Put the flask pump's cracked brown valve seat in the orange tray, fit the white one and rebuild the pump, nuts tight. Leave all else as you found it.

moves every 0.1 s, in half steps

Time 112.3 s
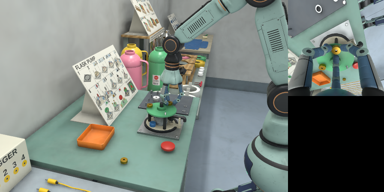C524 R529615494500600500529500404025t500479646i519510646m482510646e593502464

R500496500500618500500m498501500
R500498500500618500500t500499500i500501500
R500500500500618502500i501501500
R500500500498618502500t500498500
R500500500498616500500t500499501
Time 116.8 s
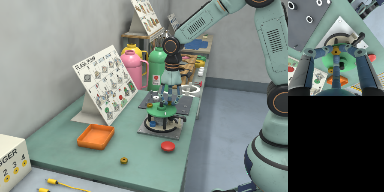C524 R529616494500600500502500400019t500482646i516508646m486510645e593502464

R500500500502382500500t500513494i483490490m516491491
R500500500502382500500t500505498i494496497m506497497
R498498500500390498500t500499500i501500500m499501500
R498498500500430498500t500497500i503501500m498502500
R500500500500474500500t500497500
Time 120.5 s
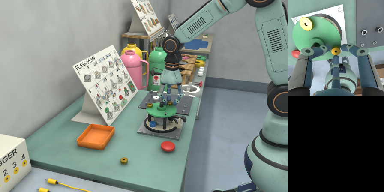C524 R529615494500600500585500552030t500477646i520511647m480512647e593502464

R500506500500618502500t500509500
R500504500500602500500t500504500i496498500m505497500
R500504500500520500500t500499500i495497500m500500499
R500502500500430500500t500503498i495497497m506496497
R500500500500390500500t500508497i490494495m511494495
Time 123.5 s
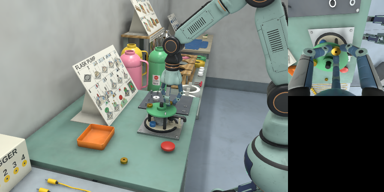C524 R530616494500600500559500419025t500479646i518509646m483511647e593502464

R500494500500610500500
R500492500500618500500
R500494500498620500500t500499500i500501500m499500500
R498498500498618502500
R500500500500616502500i500501500m499500500
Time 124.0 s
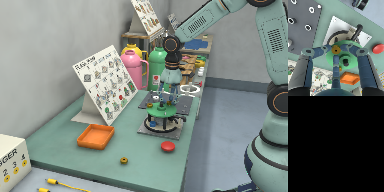C524 R529615494500600500463500407028t500478647i519511647m481511647e594502464

R500500500500616500500
R500500500498618500500
R500500500498618500500
R500500500500618500500
R500500500500620500500
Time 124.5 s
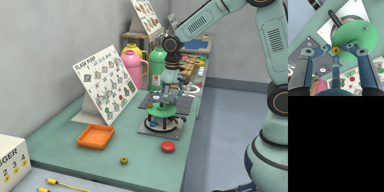C524 R529615494500600500400500503029t500477647i520511647m481511647e594502464

R500500500500618502500
R500500500500618502500
R500500500498618502500
R500500500498618502500
R500500500500620500500
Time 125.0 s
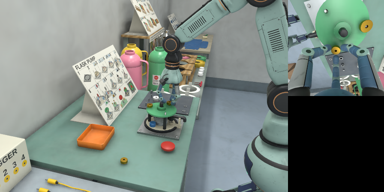C524 R530615494500600500459500591029t500477647i520511647m481511647e594502464

R500500500500618500500
R500500500500616502500
R500500500500618502500
R500502500498618502500
R500504500498620502500
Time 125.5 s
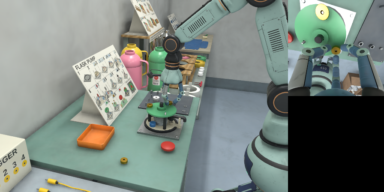C524 R529615494500600500563500578029t500477647i520511647m481511647e594502464

R500504500500618500500
R500506500500618500500t500505500i495498500m505497500
R500506500500616500500
R500506500500608500500t500505500i495497500m505497500
R500502500500570502500t500501500i499499500m502499499
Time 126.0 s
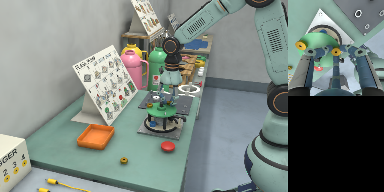C524 R529616494500600500599500485022t500481647i517509647m484510648e593502464

R500502500500524502500t500504498i494497497m506495496
R500502500500504500500t500508496i488494494m511492494
Rt500511495i485492492m514490492
R500500500500492500500t500507497i490495495m510493495
R500500500500450500500
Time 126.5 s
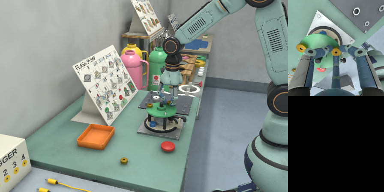C524 R530616494500600500598500482020t500482646i516509647m484509647e593502464

R500500500500406498500
R500500500500386498500t500508497i490494495m511494495
R500500500500382500500t500509496i489493494m513494494
R500500500500382500500t500510495i488492493m514493493
R500500500502382500500i488491493m515493492
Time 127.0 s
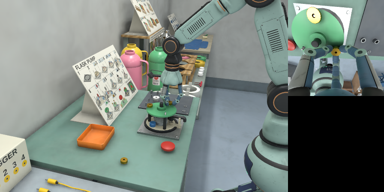C524 R529616494500600500568500574020t500482646i515510646m484509647e593502464

R500500500502382500500
R500498500500382500500
R500500500500382498500
R500500500500380498500
R500498500500382500500
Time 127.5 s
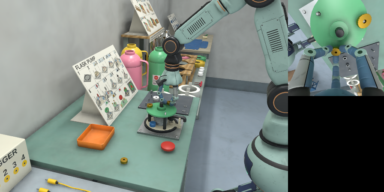C524 R529616494500600500453500588020t500482646i515509646m484509646e593502464

R500500500500382500500
R500500500502380500500
R500498500502384500500
R500498500502382498500
R500500500500382498500
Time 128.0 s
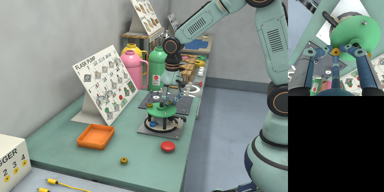C524 R530616494500600500400500497020t500482646i515509646m484509646e593502464

R500500500500382498500
R500498500500382500500
R500498500502382500500
R500500500502382500500
R500500500500382500500
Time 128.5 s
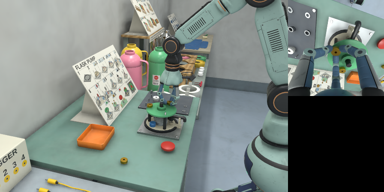C524 R530616494500600500459500409020t500482646i515509646m484509646e593502464

R500500500500382498500
R498498500502382498500
R498498500502382500500t500508497i491494495m511495495
R500500500500382500500t500503499i497498499m504498499
R500500500500396500500t500499500i501500500m499500500
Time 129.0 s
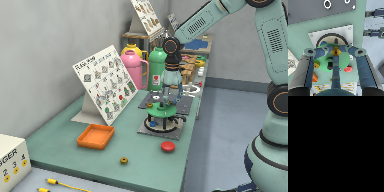C524 R530616494500600500563500422021t500481646i516509646m484509647e593502464

R500496500500482500500t500497500i502501500m497501500
R500494500500570500500i502501500
R500494500500608500500m498501500
R500494500500618502500
R500496500500618502500i501501500m499501500
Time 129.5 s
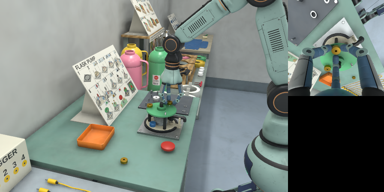C524 R530615494499600500497500400027t500479646i518511647m481510647e594502464

R500498500498620500500t500499500
R500498500498618500500
R500500500500618500500i501500500
R500500500500618500500t500499500i501500500m500501500
R500500500498620502500
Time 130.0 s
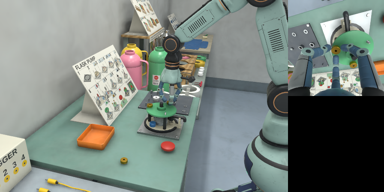C524 R530614494500600500409500458029t500477646i520511647m480511647e594502464

R500500500498620502500
R500500500500620500500
R500500500500616500500
R500500500498618502500
R500500500498618502500
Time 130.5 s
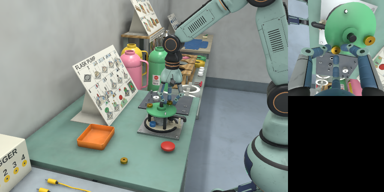C524 R530614494500600500423500564030t500477646i520511647m480512647e594502464

R500500500500618500500
R500500500500618500500
R500500500500618502500
R500500500500618502500
R500500500498618500500
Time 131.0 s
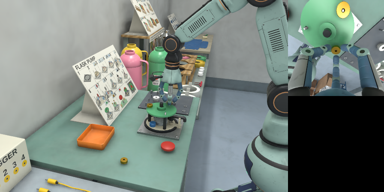C524 R530614494500600500513500599030t500477646i520511647m480512647e594502464

R500502500498618500500
R500504500500618502500
R500504500500618502500
R500506500500618500500t500504500i495497500m505497500
R500506500500618500500
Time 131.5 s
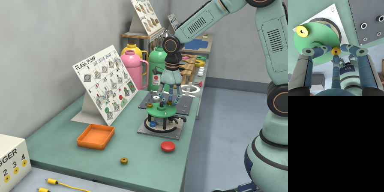C524 R530616494500600500598500522025t500479646i518510647m482511647e593502464

R500506500500600500500t500504500m505497500
R500502500500520500500t500504500i499500499m500499499
R500502500500432500500t500503499i494498497m505495497
R500502500500390500500t500507496i489494494m511493494
R500500500500382500500t500510495i485491492m516492492
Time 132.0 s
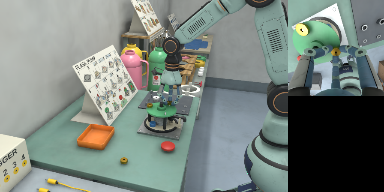C524 R530616494500600500588500547020t500481646i515510646m484508646e593502464

R500500500500382500500i487491493m516494492
R500500500502380500500m515494493
R500500500502382500500
R500498500500382498500m515495493
R500498500500382498500i488491494
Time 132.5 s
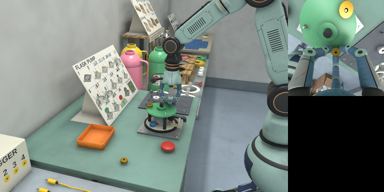C524 R530616494500600500496500600020t500482646i515509646m484508646e593502464

R500500500500380500500
R500500500500380500500
R498500500500382498500
R498500500502382498500
R500500500502382500500
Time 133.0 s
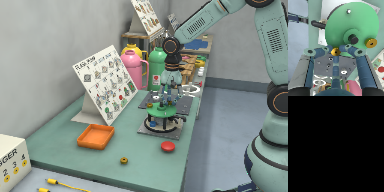C524 R529616494500600500409500540020t500482646i516509646m485509646e593502464

R500498500500380500500
R500500500500382498500
R500500500500384498500
R500500500500382500500
R500500500502382500500
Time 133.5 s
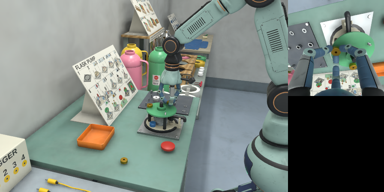C524 R529616494500600500423500436020t500482646i516508646m485509646e593502464

R500498500502380500500
R500500500502382498500
R500500500500382498500i486492493m513494494
R500500500500384500500
R500500500500382500500
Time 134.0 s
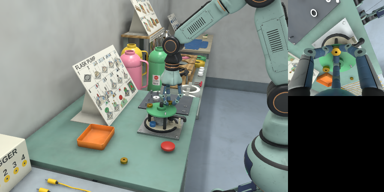C524 R529616494500600500524500403020t500482646i517508647m486510646e593502464

R500500500502382500500
R500500500502390500500
R500500500500430500500
R500500500500476500500
Ri485492492
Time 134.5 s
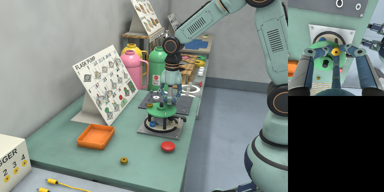C524 R529616494500600500578500437020t500482646i517508647m486510646e593502464

hold
hold
R500498500
R500496500
R500494500
R500494500
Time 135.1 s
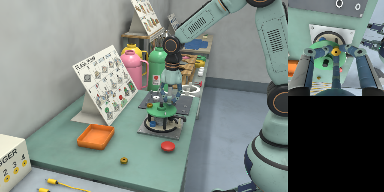C524 R530615494500600500577500437020t500482646i516508647m485510646e594502464

R500496500
hold
hold
R500480500i484493492
R500460496500502500500
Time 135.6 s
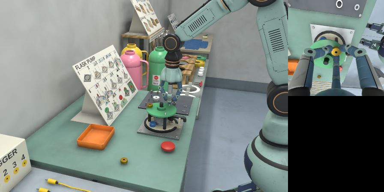C524 R529612494500600500577500436020t500482646i516509647m485509646e595501463

R497454478500514500500
R494462456500528500500
R492488429500544500500
R490516411498556500500
R489528403498562500500
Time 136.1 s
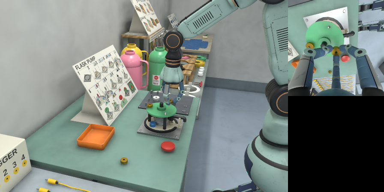C524 R528608477500600501549501413020t500482646i516509647m485509646e599499459

R489530405498562500500
R489532403498562500500
R489532403498560502500
R489532403498562502500
R489530405498562500500
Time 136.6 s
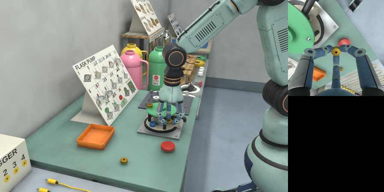C524 R525617451500600501492501400020t500482646i516509647m485509646e594501456

R491532403496562500500
R489532403496560502500
R489532403498562502500
R489532407498560500500
R490536417496554500500
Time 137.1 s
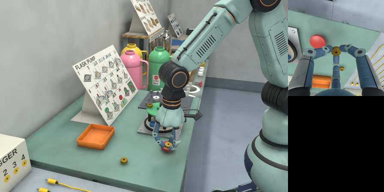C524 R522626425500600501440501420020t500482646i516509647m485509646e584505448

R491540431498544502500
R494548458498528502500
R497552480498514500500
R500542496
R500530500
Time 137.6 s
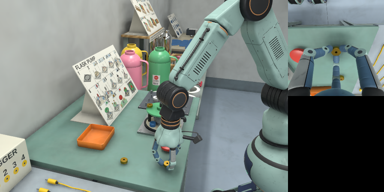C524 R521637417500600501426501432020t500482646i516509647m485509646e575511442

hold
R500504500
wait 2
Rt500507497i489494495m510496496
Rt500502499i496498499m504499499
Rt500499500i501501500m499500500
Rt500497500i503502500m497502500
Rt500495500i504502500m496503500
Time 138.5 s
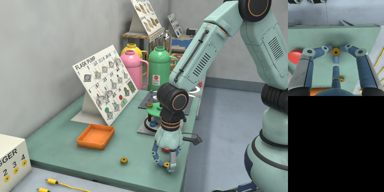C524 R521638417500600500426500432023t500480646i517510647m483510647e574511442

Rt500492500i507504500m493504500
Rt500495500i507504500m492504500
Ri507504500m493504500
R500498500i505503500m494503500
R500478500i501501500m499500500
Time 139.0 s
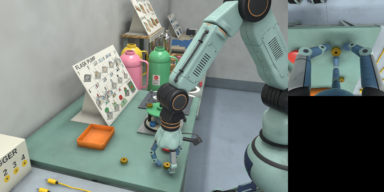C524 R521638417500600500426500432040t500474646i525514646m475515646e574511442

R500456502500504500500t500504499i493496498m508495498
R497442516500524500500t500508497i487492495m514492495
R494440532500548500500t500500501i499500500m501500500
R490452548500574500500t500496502i504502502m496502502
R487468559500594500500
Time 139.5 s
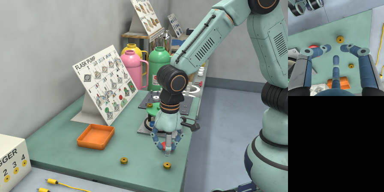C524 R520625423500600500408500461031t500476646i520512645m480512645e582506447

R487478565498602500500
R489482568500606500500i501501501
R489484568500606500500
R489484568500604500500
R489484568500606500500
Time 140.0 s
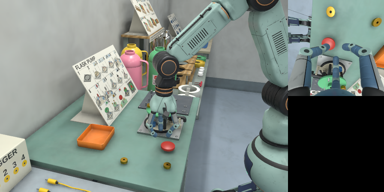C524 R517619441500600500417500556037t500474647i523513647m478513646e585504453

R487484565500606500500
R487484565500604500500
R489484568502604500500
R489482568502606500500
R489484568500606500500
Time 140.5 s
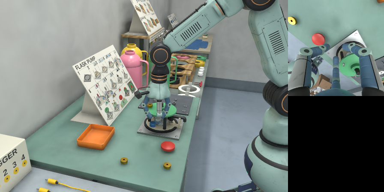C524 R513615459500600500502500600037t500473647i523513647m478513646e586504457

R487484567500606500500
R487484567500606500500
R489484566500606500500
R489484566502606500500
R489484566502604500500
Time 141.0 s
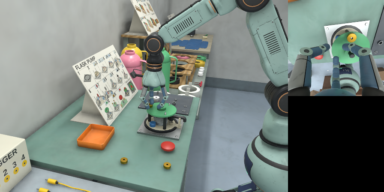C524 R510610478500600499585500552037t500473647i523513647m478513646e584506462

R489488564500600500500
R492502548500576500500
R495516530502548500500
R497514514502524500500
hold
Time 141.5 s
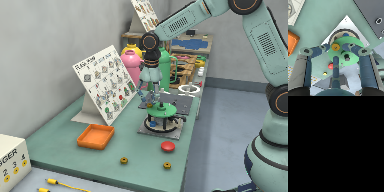C524 R508611489500600500600500495037t500473647i523513647m478513646e581508466

hold
hold
R498512498
R498522498
R500526498
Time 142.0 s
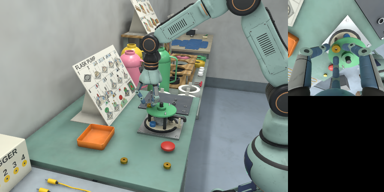C524 R508614488500600500600500494037t500473647i523513647m478513646e580509466

R500524500
R500514500
hold
hold
Rt500506500i495497500m505497500
Rt500513500i489494500m510494500
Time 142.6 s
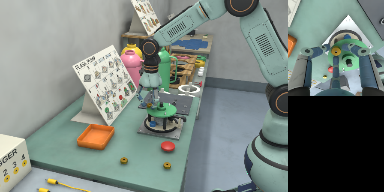C524 R508617488500600500600500494035t500475647i522513647m478512647e579509466

Rt500505500i496498500m503498500
Rt500506497i491495496m508496496
Rt500511494i485491491m514492492
Rt500518491i478487486m522488487
Rm520488488
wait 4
R500496500
hold
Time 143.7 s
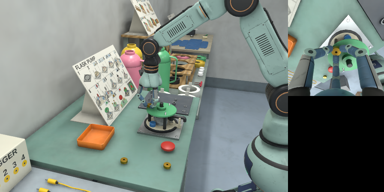C524 R508617488500600500600500494019t500483646i516509646m485509645e579509466

hold
hold
R500498500500450500500
R500498500500400500500
R500498500500386500500
R500498500500382500500
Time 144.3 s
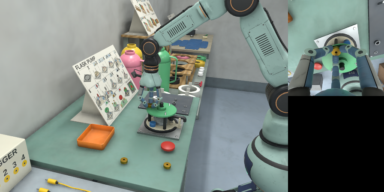C524 R508617488500600500587500549019t500483646i515510646m484508645e579509466

R500498500502380500500i481486488
R498498500502380500500
R498498500500382500500
R500498500500384498500
R500498502502382500500i482486488m521490488
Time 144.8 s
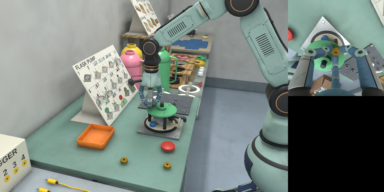C524 R508617488500600500493500600019t500483646i515510646m484507646e579509466

R500498500500382500500
R500498500500380500500
R498498500502382500500
R498498500502382500500
R500498500502382498500
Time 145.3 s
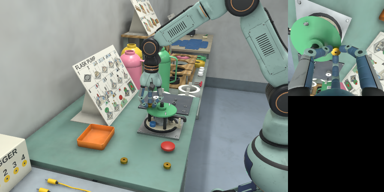C524 R508617488499600500412499548019t500482646i515509646m484508646e579509466

R500498500500382498500
R500498500500382498500
R500498500502384500500
R500498500502380500500i482486488m521490488
R500498500500380500500
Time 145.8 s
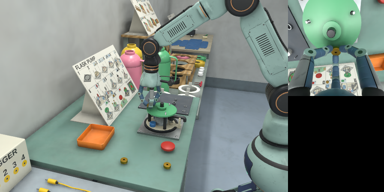C524 R508616488500600500425500434019t500482646i515509646m484508646e579509466

R500498500500382498500
R500498500502382500500
R500498500502382500500
R500498500500384498500
R500498500500382498500t500513493i486489491m515492491
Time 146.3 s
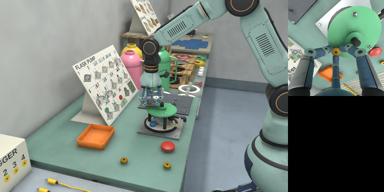C524 R508616488500600500515500401019t500482646i516509646m485508645e579509466

R500498500500380500500t500504498i495496497m505497497
R500498500502396500500t500499500i501500500m499500500
R500496500500482500500t500497500i502501500m497502500
R500494500500570502500i502501500
R500492502500610502500
